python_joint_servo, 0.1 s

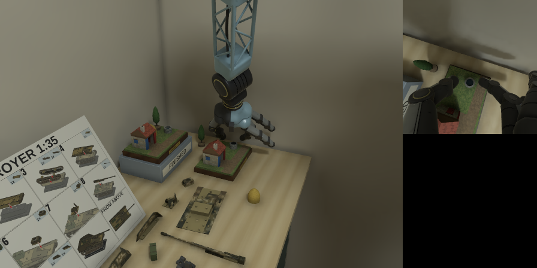R joints -65 82 -31 91 32 3 137, 680 380 70, 47 -15 -87, -30 -95 0, 44, tips 0 -37 176, 30 123 158, 0 30 178, -30 123 158. Torso joints 820. Camera -302 631 610, 88 -13 -47, -15 -99 -1
arm.servo_j([-1.126, 1.423, -0.542, 1.589, 0.551, 0.053, 2.396])
arm.gripper.move(0.044)
arm.move_thumb(0.000, -0.037, 0.176)
arm.move_index(0.030, 0.123, 0.158)
arm.move_middle(0.000, 0.030, 0.178)
arm.move_ring(-0.030, 0.123, 0.158)
torso.move(0.820)

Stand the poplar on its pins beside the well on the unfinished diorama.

arm.servo_j([-1.132, 1.381, -0.584, 1.548, 0.560, 0.195, 2.402])
arm.gripper.move(0.041)
arm.move_thumb(0.000, -0.033, 0.176)
arm.move_index(0.030, 0.124, 0.157)
arm.move_middle(0.000, 0.031, 0.178)
arm.move_ring(-0.030, 0.125, 0.157)
